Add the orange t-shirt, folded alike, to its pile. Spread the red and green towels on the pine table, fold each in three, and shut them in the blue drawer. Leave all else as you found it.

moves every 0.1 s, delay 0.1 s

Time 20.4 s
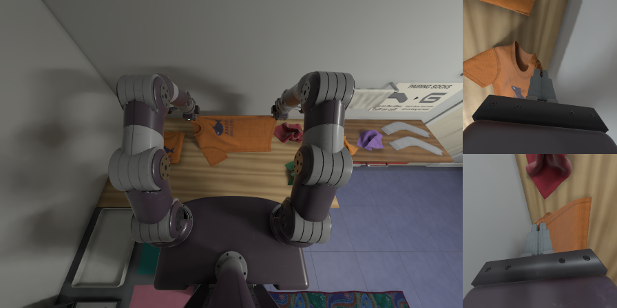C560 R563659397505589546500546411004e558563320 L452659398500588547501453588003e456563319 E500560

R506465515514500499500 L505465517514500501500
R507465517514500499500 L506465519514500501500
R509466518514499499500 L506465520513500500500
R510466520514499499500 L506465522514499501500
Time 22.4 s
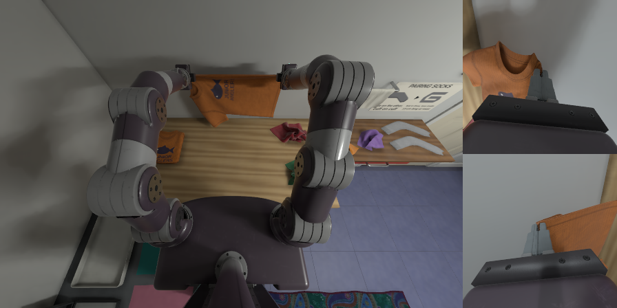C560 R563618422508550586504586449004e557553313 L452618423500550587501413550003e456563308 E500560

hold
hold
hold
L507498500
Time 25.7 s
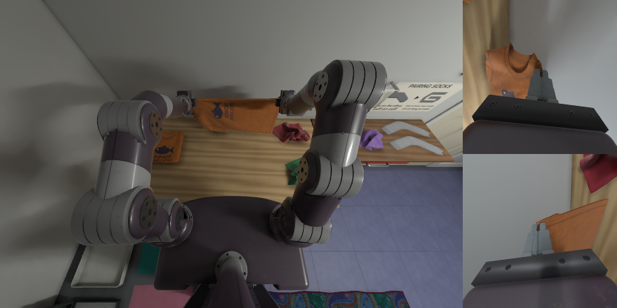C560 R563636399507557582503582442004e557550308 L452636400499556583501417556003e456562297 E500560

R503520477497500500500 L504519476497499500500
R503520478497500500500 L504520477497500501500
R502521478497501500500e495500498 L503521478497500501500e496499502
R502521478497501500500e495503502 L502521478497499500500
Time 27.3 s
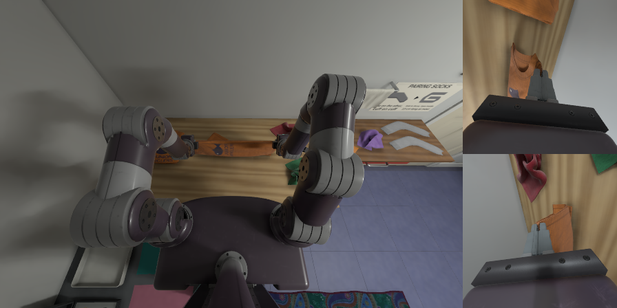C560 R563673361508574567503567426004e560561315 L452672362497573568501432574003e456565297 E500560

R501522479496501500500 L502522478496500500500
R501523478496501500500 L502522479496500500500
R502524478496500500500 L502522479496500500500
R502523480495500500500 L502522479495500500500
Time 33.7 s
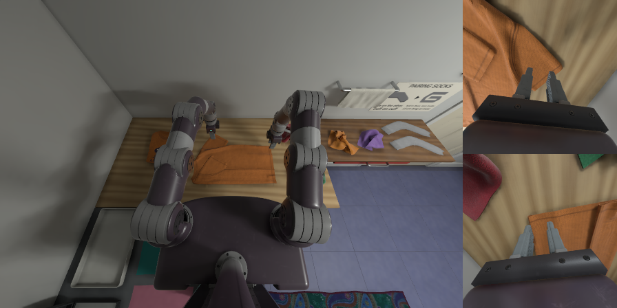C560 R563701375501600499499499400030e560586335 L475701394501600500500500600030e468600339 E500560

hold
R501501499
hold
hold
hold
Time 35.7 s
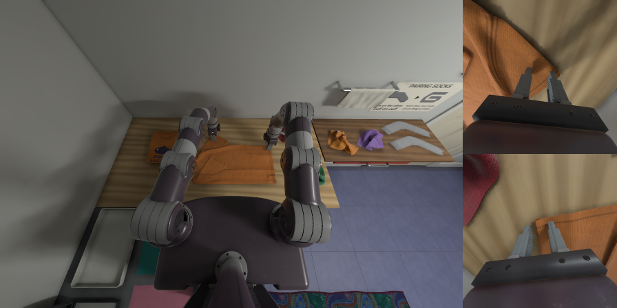C560 R561713379501600499499499400034e559600338 L475713398501600500500500600033e468618339 E500560

R501507500 L501507499
R501504499
R501504499 L501503499
hold
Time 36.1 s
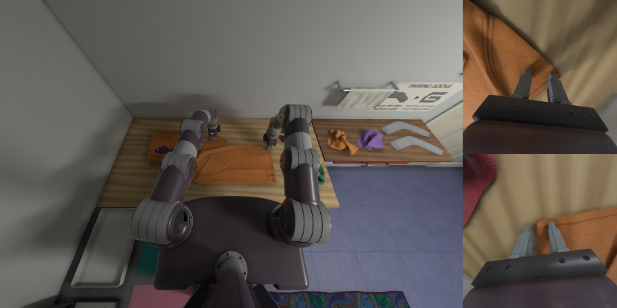C560 R561715380501600499499499400034e559602339 L475714399501600501500499600033e468621340 E500560

hold
R501504498500500500494 L501503498500500500495
R501504497501500500488 L501503497500500500490
R501504496 L501503496
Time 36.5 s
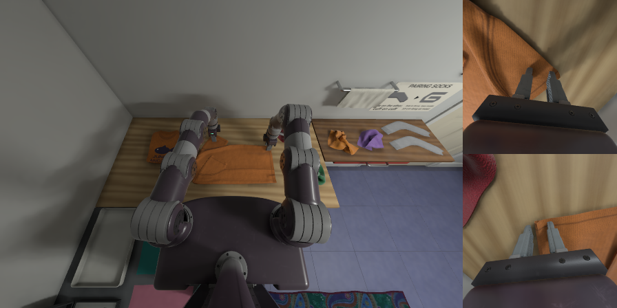C560 R561715380501600499499499400022e559603339 L475714399501600501500499600023e468621340 E500560

R501504496500500500494 L501503496499500500493
R501504495 L501503495
R501504496500500500494 L501503495500500500493
R501504495 L501503495
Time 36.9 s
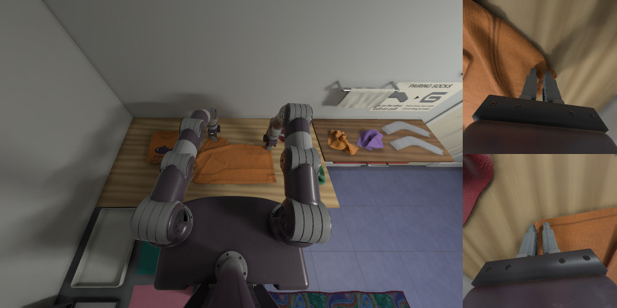C560 R561715379501600499499499400011e559601339 L475714398502600500500500600010e468620340 E500560

R501504496500500501495 L501503495499500501495
R501504495500500501495 L501503495499500501495
R501504496 L501503496
R501504496
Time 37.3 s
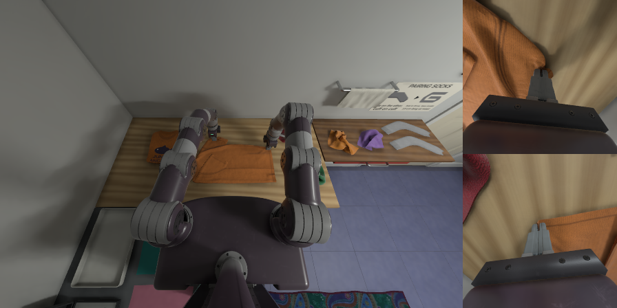C560 R561715378501600500499500400003e560601339 L475714397501600500500500600003e469618340 E500560

hold
hold
R501498497 L501493496
R502492496 L501482495
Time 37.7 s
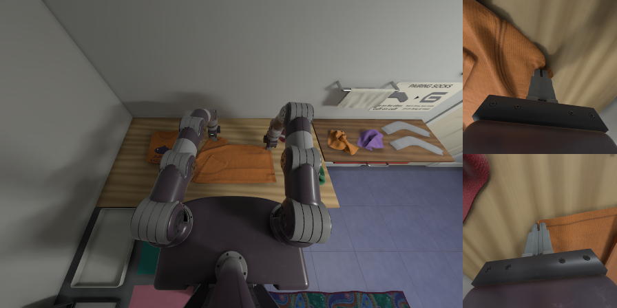C560 R561715377501600500499500400003e560600339 L475714396501600500500500600002e469617340 E500560

R502488497 L501475495
R501487497 L501474493501500500500
R501487495502500500500 L501471489503500500500
R501487494505500499500 L501470484504500500500
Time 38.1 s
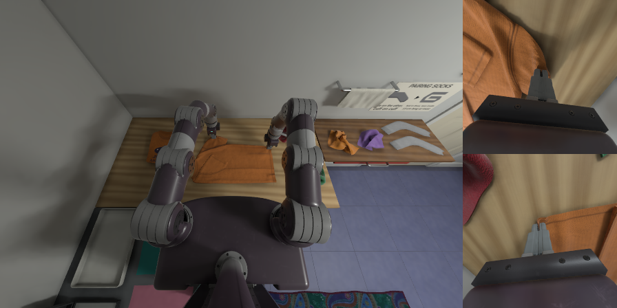C560 R561710376501600500499500400003e560595337 L475703394501600502500498600002e469605339 E500560

R501489492506500499500 L501471478504500501500
R501491490506500500500 L501475474505500501500
R502494490506500500500 L501481473506500499500
R502495490507500499500 L501485472506500498500
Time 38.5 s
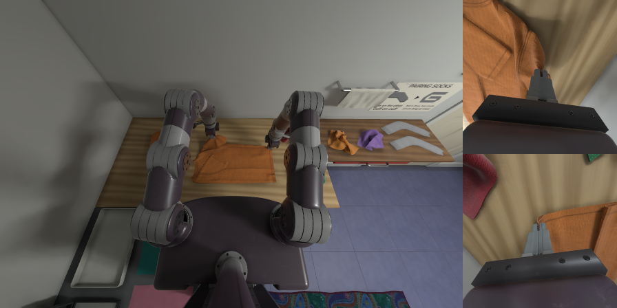C560 R561705373502600509499509400003e560587335 L475691385501599510500490599002e469584334 E500560

R504495491507500498500 L501489471506500498500
R503495492507499500500 L501491471506500498500
R501496495506499502500 L503494476505500498500
R502499492505500501500e496496493 L505496482505501497500e495494498
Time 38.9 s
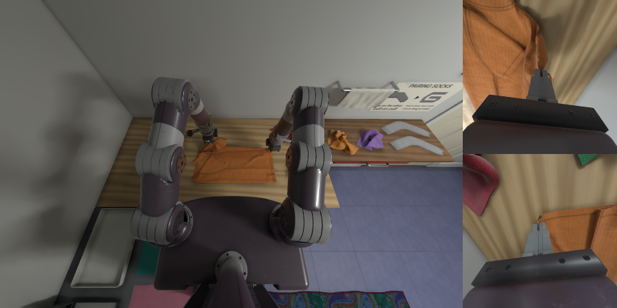C560 R561702369503598520500520402003e560581333 L475686373505598520499480598002e469570327 E500560

R504502490505500500500 L504497484505500498500
R505501492505500499500 L501499483504500500500
R504501493504500499500 L501501482503500501500
R501502492504500500500 L502504482503500500500
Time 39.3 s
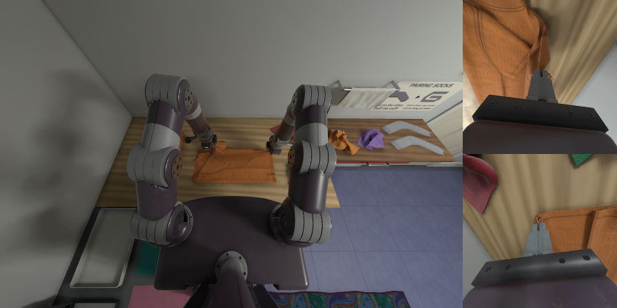C560 R561701365504596527500527404003e560579331 L475685364507596527500473596002e468565322 E500560

R501503492505500500500 L502507480504500500500
R502504491506500500500 L501511476505500501500
R502506490507500499500 L501514474505500501500
R501506491507500499500 L501516474505500501500
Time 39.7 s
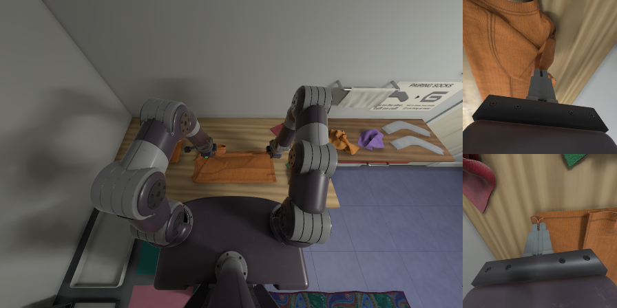C560 R561702362504594535500535406003e560580332 L474688356506594534500466594002e467571308 E500560

R501506493506500500500 L500515479504500501500
R501505495504500500500 L503511486503500499500
R501505497502500500500 L505509490503500498500e495509491
R501504497502500500500 L503509491503501498500e496505501
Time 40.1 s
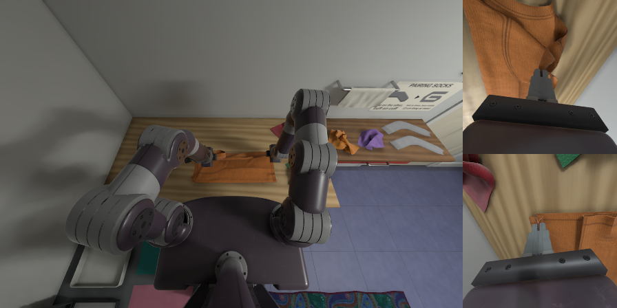C560 R561705360505591541500542409003e561583333 L474694349506591540499459591002e466579296 E500560

R501505497503500500500 L503510491503500497500e495507500
R501505496503500500500 L503510490504500498500
R501506495504500499500 L503514488506500498500
R501509494505500499500 L503520486508500496500
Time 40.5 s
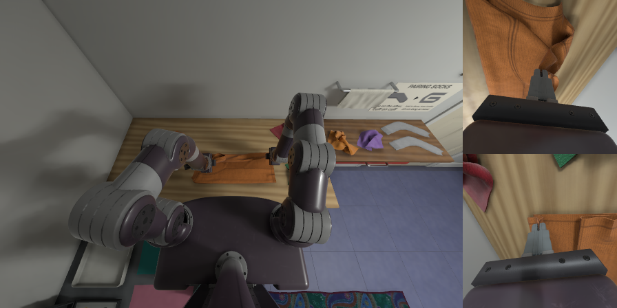C560 R561708358505589545501545411003e561587334 L474700345510589545498455589002e465582296 E500560

R501509495504500500500 L503520487506500497500
R501508497e492504501 L502518490501500499500e499515517
R501507496 L501515493499500501500e498511516
R501506497 L501512495498500502500e497509511
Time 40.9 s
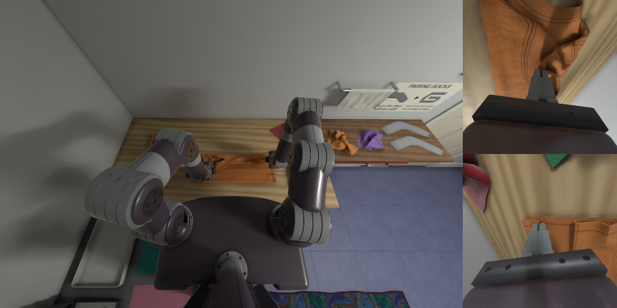C560 R561711357506587549501549413003e561592335 L475707341513586550496450587002e467589302 E500560

Re491501487 L501507497e496505507
Re491499487
hold
Re491499487
hold
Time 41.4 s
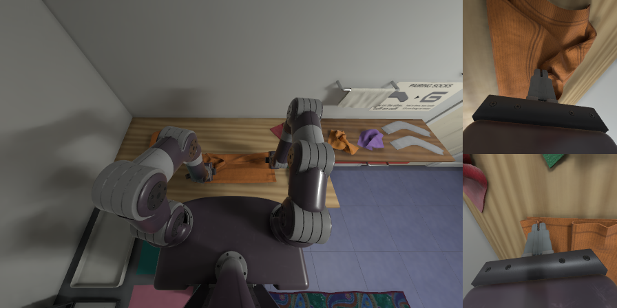C560 R561711356506587549501549413003e561592335 L474709340512586549497451587002e468590305 E500560

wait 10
R502501496 L500501495
R502501493500500500521 L499500492500500500524
R501501495 L500500494e493500503
R501501498 Le494501504
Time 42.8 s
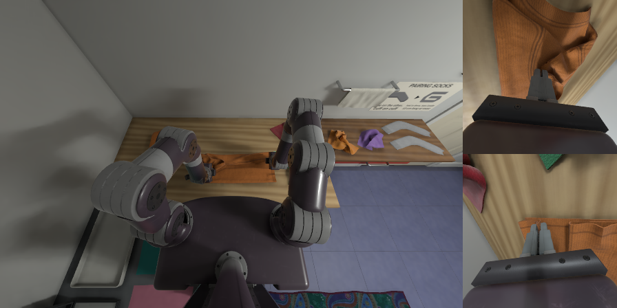C560 R561711355506587549501549413022e562592335 L474709338512586549497451587012e468590304 E500560

hold
R501500499 L501500499
R501494495499500500500 L500495497501500503500
R501486491497500501504 L500489495501500505500
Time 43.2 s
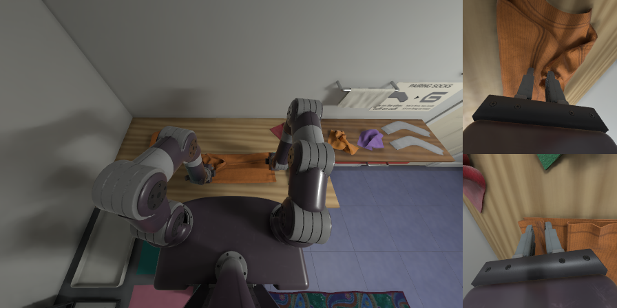C560 R561711354506587549501549413024e562593335 L474709338512587549497451587026e468590305 E500560

R501477488493500501500 L501486495497500505503
R501472486490501501500 L501485495493500503500
R501479487491505502500 L501487496489500501500
R501489488495509504500 L501489497487500499500
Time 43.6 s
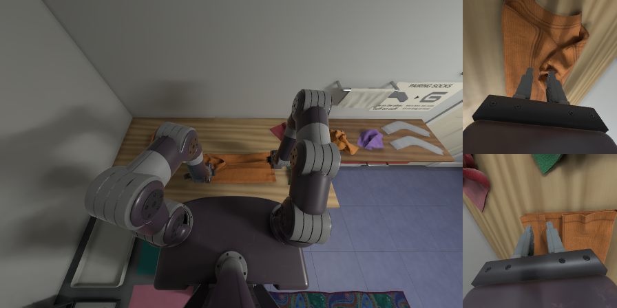C560 R561702350505591540500541409028e561580331 L473703336506589545500455589029e469583303 E500560

R502494489497512504500 L502489497486500498500
R503495490498513504500 L502490497487499498500
R502496490498513504503 L500490498490495499500
R502497489498513504500 L499489498492492500500
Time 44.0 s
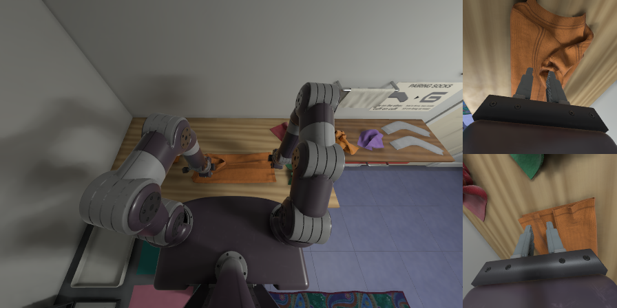C560 R561697345506594534482535408028e561574328 L473698335509596527499473596029e467575303 E500560

R503497490499513505500 L500490499494489500500
R503497490499513505500 L500491500495488500503
R503498490498513504500 L498491501496487500500
R503499491498513504500 L497491502496487500500
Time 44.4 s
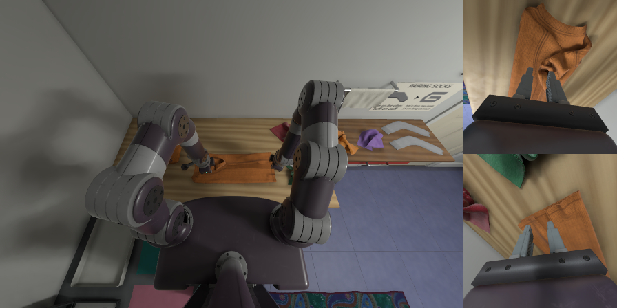C560 R562695341506595531462531413031e561572326 L472693335506598518484484597032e467569306 E500560

R503499491499513504500 L496490503496487500500
R504499492499513504500 L496490504496487500500
R504499492498513504500 L496491505496487501500
R504500493498512504500 L496493505496488501500
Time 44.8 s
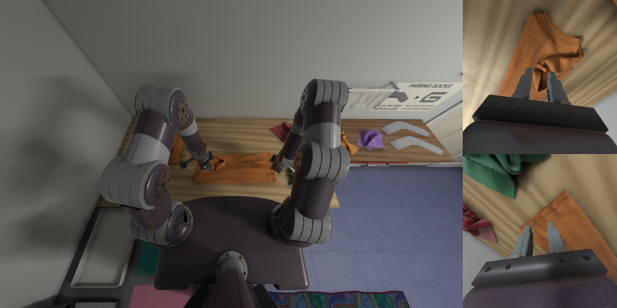C560 R562694337507596527443526422031e562570325 L470688337504599512464490593032e467563313 E500560

R503500495499508502500 L498497501498493500500
hold
R501501499
R502501498500501501503 L500499500500498501500
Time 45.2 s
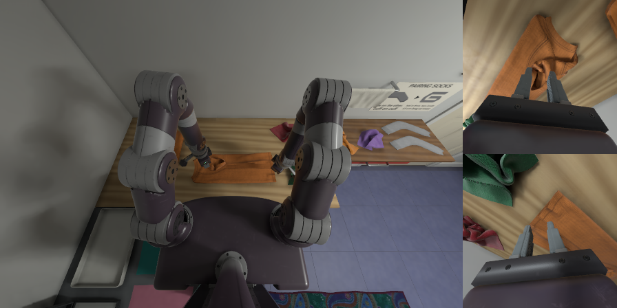C560 R563694335507597525433523429031e563569324 L468685338502600509454493589032e467560318 E500560

R503501497500506503500 L499493506499493501500
R504501496499510503500 L496492507497490500500
R504501495499512504500 L493494505496488499500
R504500495499513504500 L493494505496488499500
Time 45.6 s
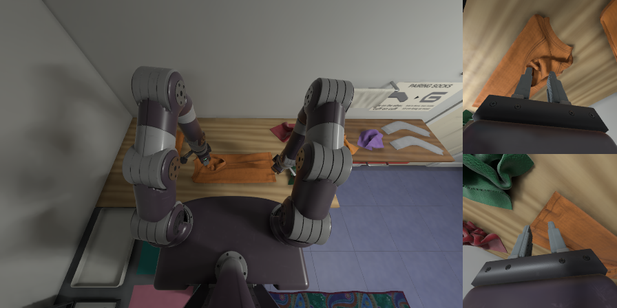C560 R564694334506597524427520435034e564569324 L467682341501600507446495584032e466558319 E500560

R504500495499511503500 L494492508497489500500
R504501496499509503500 L495493508497491501500
R503501497499507503500 L497495505498493501500
R503501499499505502500 L499497503499495500500
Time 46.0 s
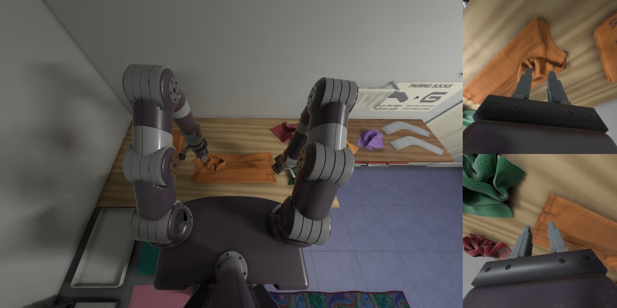C560 R565694333505598521416516448034e566569323 L463680344501600501433500574032e463557318 E500560

L500499501
hold
L501500500
hold
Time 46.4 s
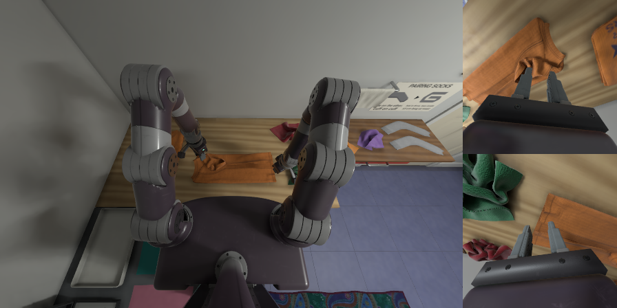C560 R565694332504598520413514452034e566568323 L463679345501600500430501571032e462557318 E500560

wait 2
L503501499501497500500
L506501499501494499500
L508502500502491499500
L509504500504488498500
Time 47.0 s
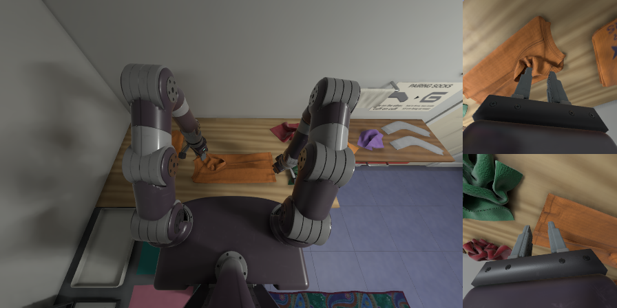C560 R565694332504598520413514452034e566568323 L463679345502600501427501568032e462557318 E500560

L510506500504487498500
L511506500504487498497
L511506502504488497500
L510508502504488497500
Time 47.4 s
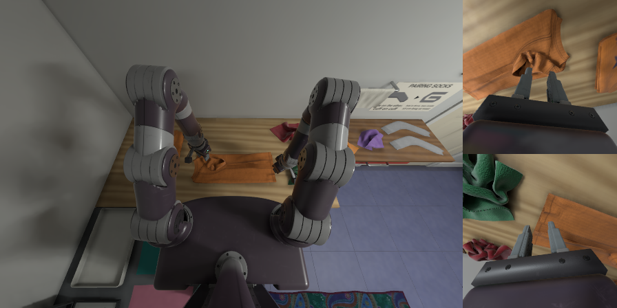C560 R565694332504598520413514452034e566568323 L467681345504600508415500553029e464558319 E500560

L508510501504487498500
L508511500504487498500
L508512499504487498500
L508513499503487498497
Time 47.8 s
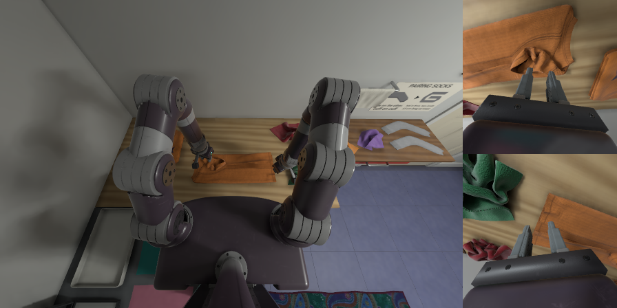C560 R565694332504598520413514452034e566568323 L470686346506599515407500536029e466563316 E500560

L507514499503487498500
L507516498504487498500
L508518497504488497500
L507518496504490497500
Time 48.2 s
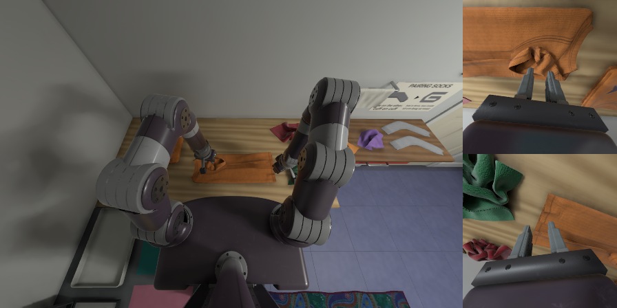C560 R565694332504598520413514452034e566568323 L473692346505598521401502516026e467571310 E500560

L505511497503494498500
hold
hold
hold
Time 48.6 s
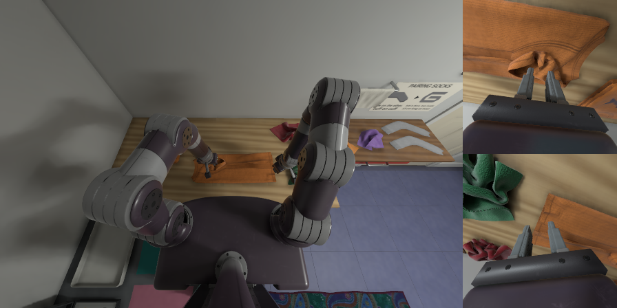C560 R565693333504598520413514452034e566568323 L475697345506596526400504507026e467577304 E500560

hold
hold
L502501499500500500497e495503497
Re491498501 L504509498502498499500e493515486
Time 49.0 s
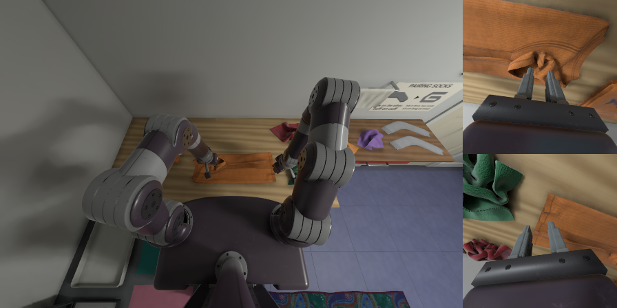C560 R565693333504598520413514452034e566568323 L474697345506596526400504507026e467577304 E500560

Re491498502 L507517497503495498500e493525479
Re491498503 L507521494503495498500e497523493
L503521496e497517507
L503521499
